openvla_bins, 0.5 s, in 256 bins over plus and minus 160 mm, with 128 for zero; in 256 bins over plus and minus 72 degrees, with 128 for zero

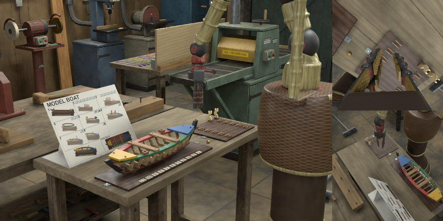R 156 -36 2443, 0 96 29, -8 -29 95, 27. Camera 828, 0 -96 -29

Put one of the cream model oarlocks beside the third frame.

173 116 210 128 180 145 52
